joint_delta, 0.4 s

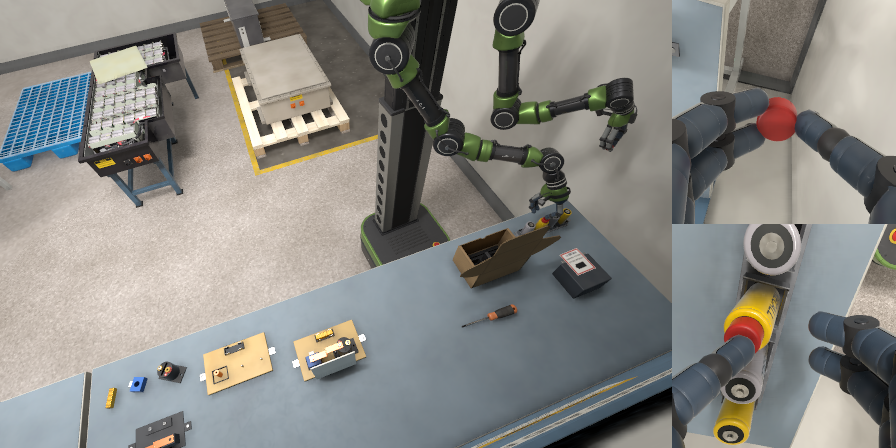R joints -51 30 59 -26 -57 -138, 508 239 106, 1 0 -100, -96 -29 -1, 31, tips 0 -26 146, 12 23 146, -12 22 147. L joints 42 8 116 -25 -88 -126, 425 562 247, 26 3 -97, -12 99 0, 15, tips 0 15 146, 12 -17 147, -12 -18 147. Torso joints 782. Base. Camera 956 -722 1196, -56 17 -82, 38 92 -7

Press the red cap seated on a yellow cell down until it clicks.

R510526473511501486500t500502500i500500500m500501500 L500499503500499499485t500494498i500508498m500504499 B500500500
